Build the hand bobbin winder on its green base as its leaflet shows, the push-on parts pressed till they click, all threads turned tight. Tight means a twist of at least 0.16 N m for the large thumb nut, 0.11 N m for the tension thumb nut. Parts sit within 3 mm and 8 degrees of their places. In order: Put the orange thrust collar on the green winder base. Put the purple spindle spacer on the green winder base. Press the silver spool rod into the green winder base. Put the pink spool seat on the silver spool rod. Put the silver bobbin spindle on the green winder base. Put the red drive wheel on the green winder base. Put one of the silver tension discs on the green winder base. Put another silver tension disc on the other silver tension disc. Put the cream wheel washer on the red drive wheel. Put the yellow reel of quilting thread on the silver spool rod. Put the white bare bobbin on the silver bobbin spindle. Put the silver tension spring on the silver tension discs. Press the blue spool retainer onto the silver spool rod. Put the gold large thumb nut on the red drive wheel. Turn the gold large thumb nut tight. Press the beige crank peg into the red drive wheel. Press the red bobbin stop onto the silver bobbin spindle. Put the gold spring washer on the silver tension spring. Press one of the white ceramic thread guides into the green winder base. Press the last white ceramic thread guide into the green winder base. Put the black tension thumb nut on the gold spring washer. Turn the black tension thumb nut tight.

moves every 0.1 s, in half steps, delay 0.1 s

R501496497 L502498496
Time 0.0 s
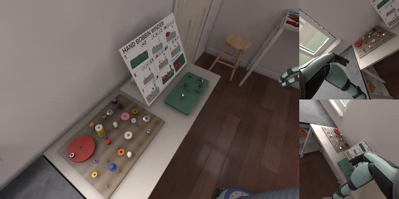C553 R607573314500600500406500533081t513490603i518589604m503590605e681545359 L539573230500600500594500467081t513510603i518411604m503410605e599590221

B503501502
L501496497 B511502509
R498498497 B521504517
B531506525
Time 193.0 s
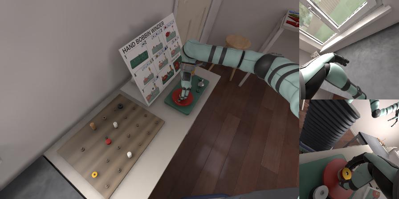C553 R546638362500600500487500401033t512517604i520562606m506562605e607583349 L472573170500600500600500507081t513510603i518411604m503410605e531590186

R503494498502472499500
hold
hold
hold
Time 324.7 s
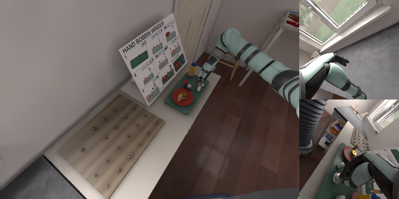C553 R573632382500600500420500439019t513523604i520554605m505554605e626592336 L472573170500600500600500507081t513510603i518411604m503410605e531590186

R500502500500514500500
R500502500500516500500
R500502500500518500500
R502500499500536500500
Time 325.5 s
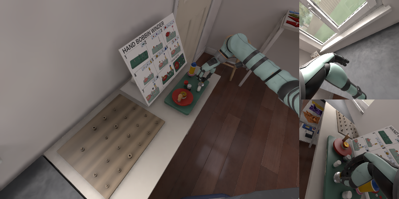C553 R573633383501600500401501485019t514523604i521554605m505554605e632598327 L472573170500600500600500507081t513510603i518411604m503410605e531590186

R502498499501600502500
R501498497500600500500e502536448
R501498497500600500500t499507498i499497500
R502498499503600501500e469546470
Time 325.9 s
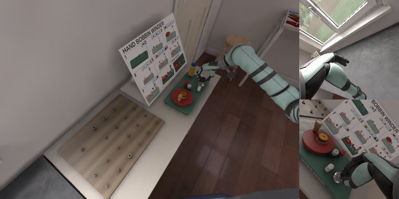C553 R573633382500600499419501558019t513523604i521554605m505554605e636606315 L472573170500600500600500507081t513510603i518411604m503410605e531590186

R502498499502600499500
R502498499500602500500e427554494
R502498499500602500500
R502498499499600498500
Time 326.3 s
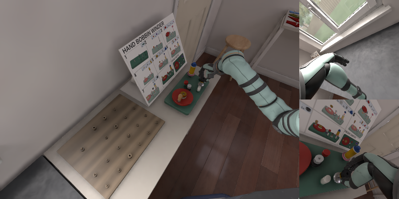C553 R573634383499600500483500599019t512523604i520554605m505554605e626617310 L472573170500600500600500507081t513510603i518411604m503410605e531590186

R502498499500600496500
R502496499500600496500
R501496497498598497500
R501498497498582497500t502509498m500497499
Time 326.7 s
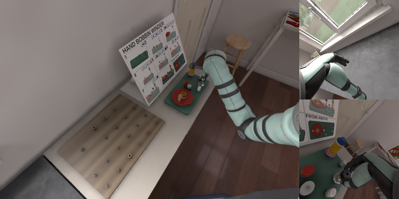C553 R573633383499600501557500582019t511522604i520553605m505554605e596627309 L472573170500600500600500507081t513510603i518411604m503410605e531590186

R501498497498560497500
R501496497499532498500
R501496497499510498500
Rt502507499m500497499
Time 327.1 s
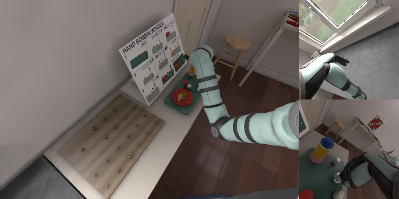C553 R573634383499600501588500548019t512523604i520554605m505554605e574626309 L472573170500600500600500507081t513510603i518411604m503410605e531590186

Rt502505499m500498499
Rt501504499i500498499
R502496499500496500500t500501500i500499500m500499500
R502496499500490500500t500499500i500501500m500501500
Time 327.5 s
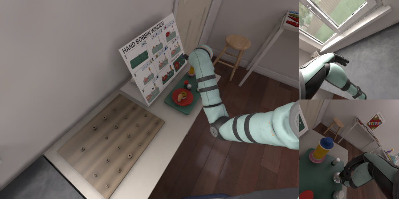C553 R573633383500600500588500547019t512523604i521555606m505555605e574626309 L472573170500600500600500507081t513510603i518411604m503410605e531590186

R502496499500478500500t500499500
R502498499500464500500t500498500i500502500m500502500
R502498499500440500500t500497500i500503500m500502500
R502496499500416500500e629498495
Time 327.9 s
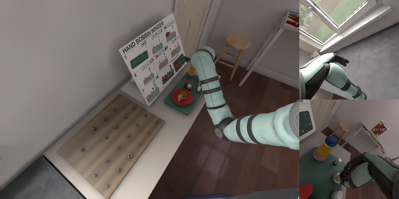C553 R573634383501600500579499562023t512521604i521556606m505556605e580627309 L472573170500600500600500507081t513510603i518411604m503410605e531590186

R503496498499404503500t500499500i500503500m500502500
R505496497499402503500
R503496498499402503500m501501500
R502496499498402504500i499500500
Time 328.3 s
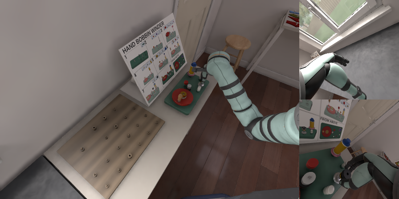C553 R573634383501600501522499598028t512519604i521560606m505559605e611624309 L473573170500600500600500507081t513510603i518411604m503410605e531590186

R502496499498402504500
R502496499499402503500
R503494498499402503500e554450517
R504494500499404503500
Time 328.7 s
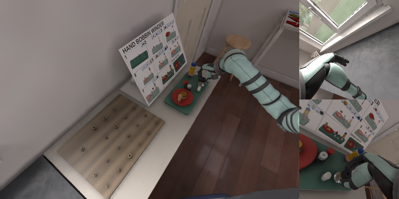C553 R573634382502600500449501586028t512519604i520560606m506559605e633611312 L472573170500600500600500507081t513510603i518411604m503410605e531590186

R503494501500404504500e515460538
R503496501499402503500
R503496501499402503500e481466559
R500494500499402503500
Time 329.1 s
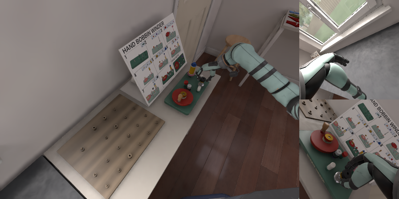C553 R573634382501600500404501528028t512519604i520560606m506559605e637601320 L472573170500600500600500507081t513510603i518411604m503410605e531590186

R500494500499402503500
R502496499498404501500e454462568
R502494499500402500500
R500494500500406500500
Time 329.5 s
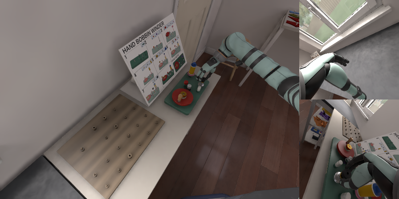C553 R573634382500600500410500456028t512519604i520560606m506559605e629594333 L472573170500600500600500507081t513510603i518411604m503410605e531590186

R500494500500422500500
R502494499500440500500
R502494499502468499500
R502494499502490499500
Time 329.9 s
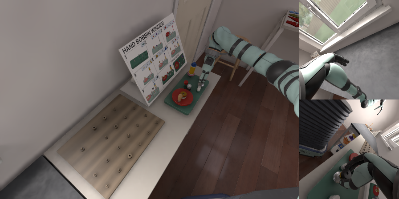C553 R573634383499600499451499413028t512519604i520560606m506559605e619586343 L472573170500600500600500507081t513510603i518411604m503410605e531590186

hold
hold
R501498497500504500500t501503500i500496500m500497500
R501498497500506500500t501505500i500495500m500496500
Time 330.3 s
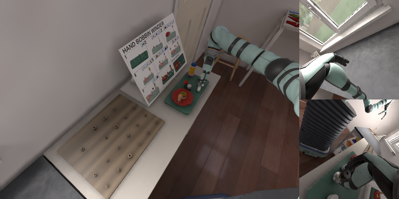C553 R573633383500600500455500411028t512519604i520560606m506559605e618585344 L472573170500600500600500507081t513510603i518411604m503410605e531590186

R502496499500508500500t500501500i500498500m500499500
R502496499500514500500t501506499i500497499m500498499
R503496498500530500500t501514497i499493498m500494498
R503496498500550500500t501515496e524526474
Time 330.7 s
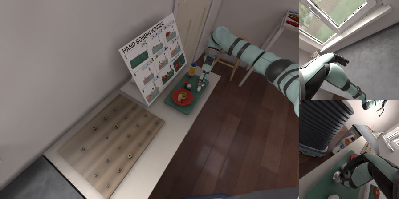C553 R573634383500600500449500414022t513522604i520556606m506556605e620586343 L472573170500600500600500507081t513510603i518411604m503410605e531590186

R502496496500574500500t502513496i499493498
R502498496500592500500t502513496i499491498m499493498
R501496497501600502500t503515496e549546432
R501496497501604502500t503516495m499493497
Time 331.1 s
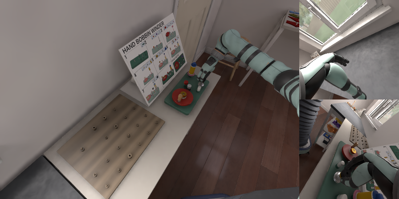C553 R573634383501600500412500452018t512524604i520555605m505555605e629592334 L472573170500600500600500507081t513510603i518411604m503410605e531590186

R501498497501604502500e536540431
R501498497501602502500t503514496i499493498m500495498
R501496497500602500500t503512497i499494498m501497499e514534445
R501496497500602500500t503510497i499495498
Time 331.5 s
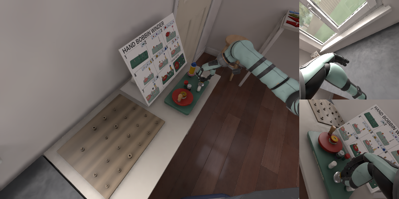C553 R573634383500600500404500529018t512524604i520554605m505554604e637601320 L472573170500600500600500507081t513510603i518411604m503410605e531590186

R501498497503602501500t502509498m500497499e483540463
R499496498503602501500i499495499
R499496498500604500500t502511497i499494499m500496499e440554489
R499496498500604500500t503513497
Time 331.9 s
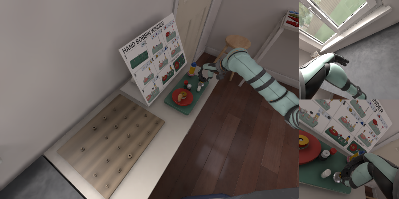C553 R573634383500600500453500588019t512523604i520555605m505554605e635609312 L472573170500600500600500507081t513510603i518411604m503410605e531590186

R499496498502604499500t503512497
R499496498501604497500t503510498
R500496500501604497500t503508498i499496499m500498499
R500496500501600497500t503506499i499497499m500499500
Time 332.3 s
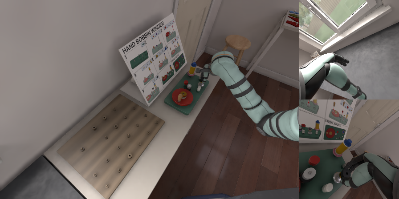C553 R573634383499600500530501595019t512523604i520554606m505554605e612622311 L472573170500600500600500507081t513510603i518411604m503410605e531590186

R499496498500582496500t503506499i499499499m500501500
R499496498498562497500t503505499
R499496498499534498500t503504499
R499496498501510497500t503507498i500497499m500497499
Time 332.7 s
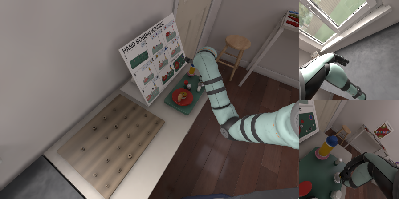C553 R573634383499600500581501559020t512522605i520555605m505555605e582626310 L472574170500600500600500507081t513510603i518411604m503410605e531590186

Rt503511497i499494499m500495498
R502496499t503515495i499492498m500493497
R502496499500498500500t502513496i499494498m500494498
R502496499500484500500t501504499i500498499m500498499
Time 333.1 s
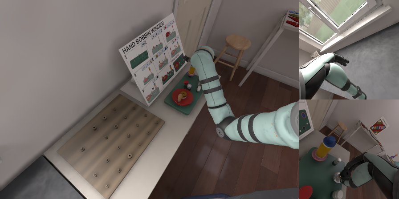C553 R573634382500600500583500555019t513524604i520555605m506555605e580626310 L472573170500600500600500507081t513510603i518411604m503410605e531590186

R502496499500466500500t500499500i500501500m500501500
R502496499500440500500t500498500i500502500m500502500
R503496501500416500500t500498500i500502500m500503500
R503496498500406500500t500498500i500502500
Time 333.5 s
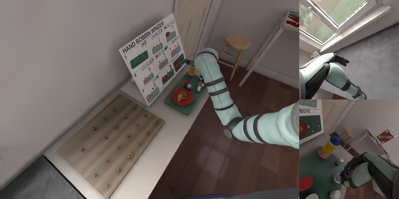C553 R573634383500600500566499575022t513522604i520556605m506556605e591627309 L472573170500600500600500507081t513510603i518411604m503410605e531590186

R503496498499404503500t499498500i500502500e653450508
R503496498498404504500
R502496496499402503500
R502496496499402503500e586442501
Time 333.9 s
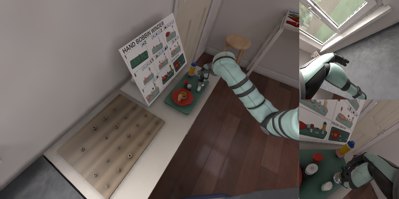C553 R573634383501600500499500600026t513520604i520558605m506558605e623617312 L473573170500600500600500507081t513510603i518411604m503410605e531590186

R503496498499404503500i500501500m500501500
R503494501499404503500e545450518
R503494501499404503500
R503496501499404503500e508462537
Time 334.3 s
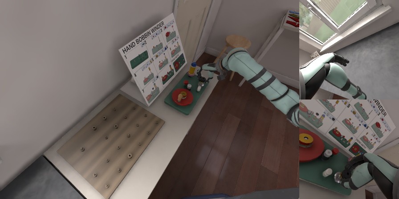C553 R573634382501600500432501573027t512519604i520559605m506559605e638605314 L472573170500600500600500507081t513510603i518411604m503410605e531590186

R504496500499404503500
R503496501499404503500e478472554
R502496499498404501500
R500494500498404501500
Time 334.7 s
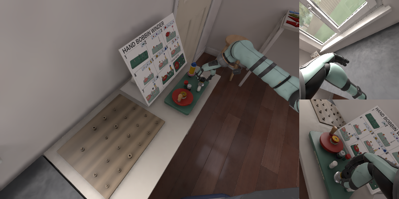C553 R573634382500600500400500509028t512519604i520559605m506559605e637597324 L472573170500600500600500507081t513510603i518411604m503410605e531590186

R500494500500404500500
R502496499500404500500e442466564
R502496499500406500500
R502494499500422500500
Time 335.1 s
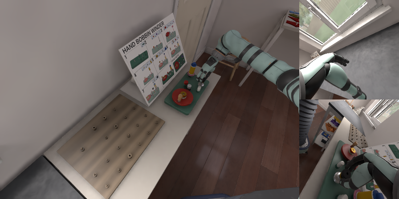C553 R573634382500600500421500439028t512519604i520559605m506559605e627590337 L472573170500600500600500507081t513510603i518411604m503410605e531590186

R502494499500442500500
R502494499500468500500
hold
hold
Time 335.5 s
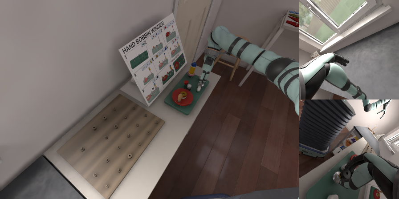C553 R573634383499600500454499411028t512519604i520559605m506559605e619584344 L472573170500600500600500507081t513510603i518411604m503410605e531590186

hold
R502498499500502500500t500502500i500498500m500498500
R501498497500504500500t500505500i500496500m500496500
R501496497500508500500i500496500
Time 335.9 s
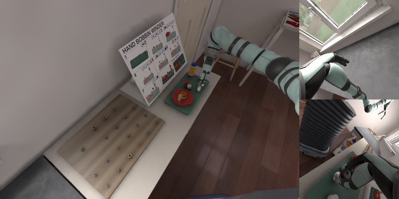C553 R573634383500600500454499411027t512519604i520559605m506559605e619584344 L472573170500600500600500507081t513510603i518411604m503410605e531590186

R502496499500514500500t500502500i500499500m499500500
R503496498500532500500t501508498i499497499m500498499
R502496496500550500500t502516495i499493498m500494498
R501496497500572500500t502516495i499492498m500493498e540536458
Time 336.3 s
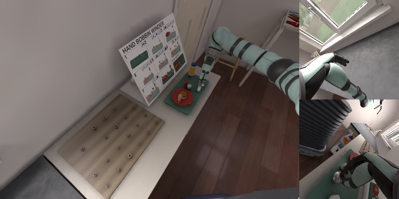C553 R573634383500600499442500418021t512523604i520556605m505556604e621585342 L472573170500600500600500507081t513510603i518411604m503410605e531590186

R501496497500594500500t503517494i499492497
R502496496500602500500t503518494i499491498m499494498
R502496496501602502500t503520493i499490497m499492497e548538431
R501496497503604501500m500492497
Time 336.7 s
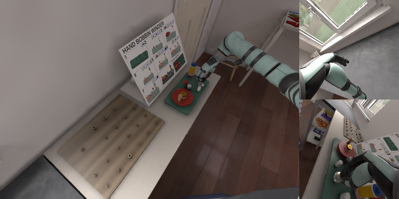C553 R573634383501600499404501471018t512524604i520555605m505554604e632593331 L472573170500600500600500507081t513510603i518411604m503410605e531590186

R501496497503604501500i498490497e530532436
R501496497501602502500
R499496498501602502500t504518494e503534457
R499496498501602502500t504517495i498491498m500494498
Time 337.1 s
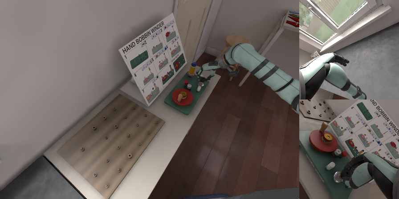C553 R573634383501600500412501547017t511525604i520555605m505554604e640599318 L472573170500600500600500507081t513510603i518411604m503410605e531590186

R499496498501602502500t504516495i499492498e467548480
R499496498502604499500t504515496m500495499
R499496498502604499500t503513497i499493498m500496499e422560501
R499496498502604499500t503512497i498494498
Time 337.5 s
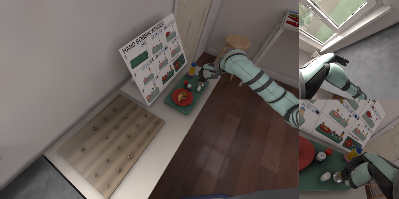C553 R573634383500600500471500596018t512524604i521555605m506554604e634609313 L473573170500600500600500507081t513510603i518411604m503410605e531590186

R497496499500604500500t503510498i499496499m500498499
R498496501501604497500t503508498i499497499m500499499
R500496500500600496500t503507498
R499496498501582497500i499499499m499500500
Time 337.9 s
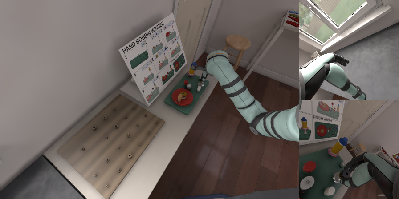C553 R573633383499600500549500587019t512522605i520554605m506554604e606624312 L472573170500600500600500507081t513510603i518411604m503410605e531590186

R499496498501562497500t504510498i500498500m500499500e381504495
R499496498499534498500t504514496i499495499m500496499
R501496497499512498500t505520494i499491498m500493498
Rt504518494m500492497
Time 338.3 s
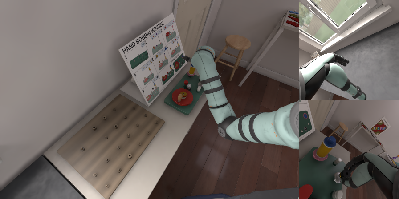C553 R573634382499600500583501556019t512524604i520555605m505555605e581626310 L472573170500600500600500507081t513510603i518411604m503410605e531590186

Rt504517495
R500496500499496498500t502512496i499494498m500495498
R500496500500484500500t501504499i500498499m500498499
R500496500500466500500t500499500i500501500m500501500
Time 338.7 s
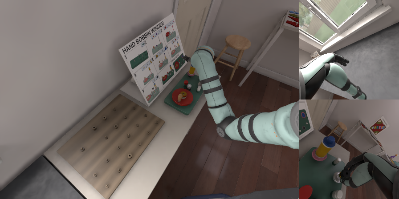C553 R573634382500600500583500556018t513524604i520555605m505554605e581626310 L472573170500600500600500507081t513510603i518411604m503410605e531590186

R501496502500438500500t500499500i500501500m500501500
R501496502500414500500t500499500i500502500m500502500e644482504
R503496498500406500500t500498500i500503500m500502500
R504496495499404503500m500502500
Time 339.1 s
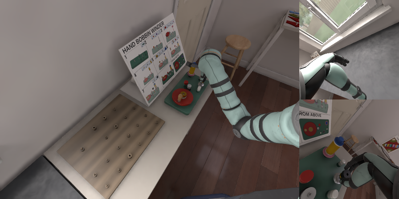C553 R573633383501600501552499586022t513521604i520556605m505556605e601625311 L472574170501600500600499507081t513510603i518411604m503410605e531590186

R502496496498402504500
R502498496498402501500
R503496498499404503500i500501500m500501500
R502496499499402503500e565442508
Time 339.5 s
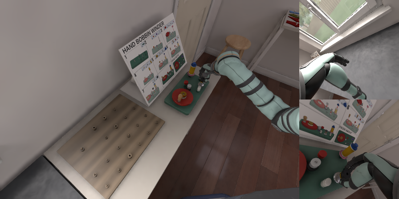C553 R573634382501600500481500598026t513520604i520559605m505558605e630612312 L473573170500600500600500507081t513510603i518411604m503410605e531590186

R502496499499402503500e544450516
R503494501499404503500m500501500e524456525
R504496500499404503500
R503496498499404503500e491470544
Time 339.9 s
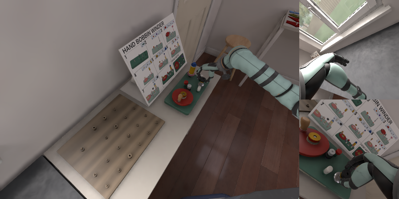C553 R573634383501600500420501560027t513520604i520559605m505559605e640601317 L472573170500600500600500507081t513510603i518411604m503410605e531590186

R502496499499404503500
R500496500498402501500
R500494500498402501500e455470566
R502494499500404500500
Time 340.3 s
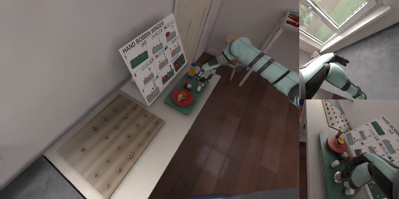C553 R573634383500600500400500490027t513520604i520559605m505559605e636594328 L472573170500600500600500507081t513510603i518411604m503410605e531590186

R501496497500404500500
R501496497500406500500
R502494499500422500500
R500494500500440500500
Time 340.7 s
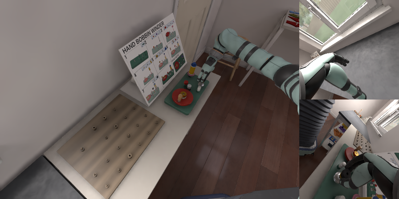C553 R573634382500600500432500427027t513520604i520559605m505559605e624587340 L472573170500600500600500507081t513510603i518411604m503410605e531590186

R502494499500468500500
R503496498500490500500
hold
hold
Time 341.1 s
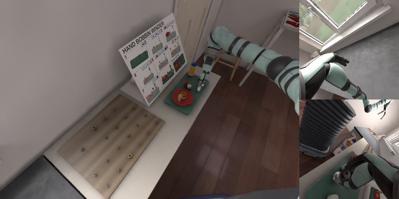C553 R573634383500600500455499411027t513520604i520559605m505559605e619583344 L472573170500600500600500507081t513510603i518411604m503410605e531590186

R501496497500502500500t500503500i500497500m500498500
R499496498500504500500t500504500i500495500m500496500
R502496499500508500500t500504500m500496500
R503496498500516500500t500503499i500499500m500499500
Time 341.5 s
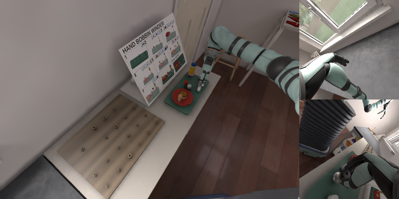C553 R573633383500600500454499411023t513521605i520557605m505558605e619583344 L472573170500600500600500507081t513510603i518411604m503410605e531590186

R502496496500530500500t501510497i499497499m500498499
R502498499500550500500t502517495i499493498m500495498e527522475
R501498497500574500500t502519494i499492497m500493497
R502496496500592500500t503519494i499491497e555538443
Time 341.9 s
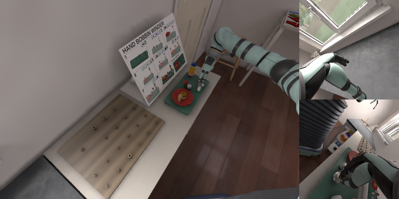C553 R573634383500600499434500425019t512524604i520556605m505555604e624586341 L472573170500600500600500507081t513510603i518411604m503410605e531590186

R502496496500600500500t503520493i498490497m499492497
R501496497503604501500t504520493
R501496497503604501500e541534432
R501496497501602502500
